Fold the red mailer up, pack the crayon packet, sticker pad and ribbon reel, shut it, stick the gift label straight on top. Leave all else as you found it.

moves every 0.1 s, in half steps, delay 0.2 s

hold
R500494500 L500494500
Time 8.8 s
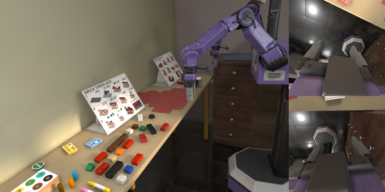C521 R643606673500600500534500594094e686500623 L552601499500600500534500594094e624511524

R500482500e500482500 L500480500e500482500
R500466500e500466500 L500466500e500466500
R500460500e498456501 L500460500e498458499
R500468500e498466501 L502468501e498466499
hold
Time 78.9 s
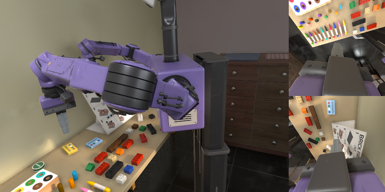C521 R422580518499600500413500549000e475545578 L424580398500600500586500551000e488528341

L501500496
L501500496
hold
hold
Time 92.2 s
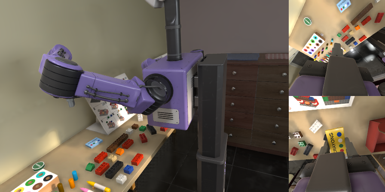C521 R501624572497600500544501590051e582566587 L411580454500600500600500507000e442528376

R610508618505500504500
R596508631507500506500
R587508641506500508500e535542443
R579510647506502508500e516538465
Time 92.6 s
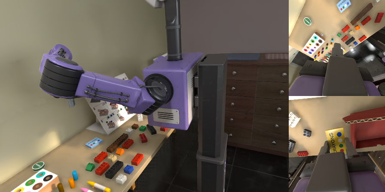C521 R520625589496600501544501590051e602574570 L411580453500600500600500507000e442528376

R572512649506502508500e500534485
R565514651e486526506
R562514648505500505500
R555514638505500505500
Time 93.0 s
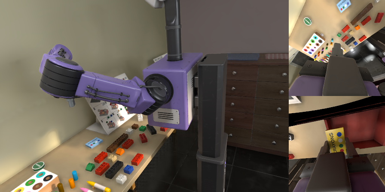C521 R533626612492600503544501590051e607581563 L411579454500600500600500507000e442528376

R548512624505500505500
R538510602
R529508581505500504500e476504525
R518504553
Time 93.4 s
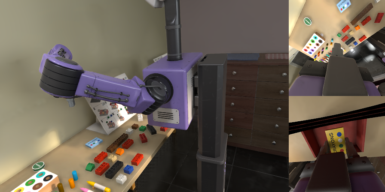C521 R542629633488599504544501590051e603583567 L411579454500600500600500507000e442528375

hold
hold
hold
hold
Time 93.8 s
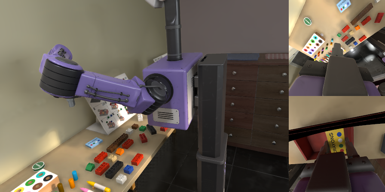C521 R545630641487599506544500590051e600583570 L411580454500600500600500507000e442528376

R500538500
R500576500
R500604500e493526494
R500608500e491528495
R500592500e490524497
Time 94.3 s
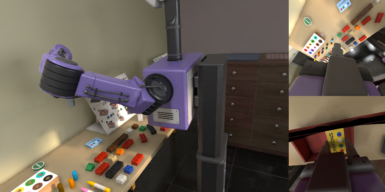C521 R545634642487599506544500590051e600584570 L411580454500600500600500507000e442528376

R500570500500500500508e492518498
R501542498e496510499
hold
hold
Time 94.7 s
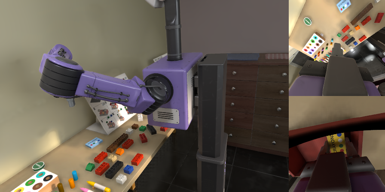C521 R545650642487599506544500590060e598587569 L411579454500600500600500507000e442528376

R500502500
hold
hold
hold
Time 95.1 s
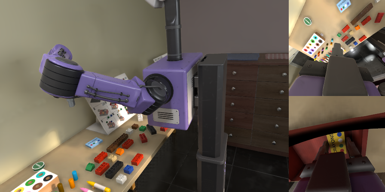C521 R545652642487599506544500590059e598588569 L411580454500600500600500507000e442528376

R500442500
R498388493e513476499
R486356463501500498500e524472490
R474366424499500498503e528476481
R460406383497500495500e533480472
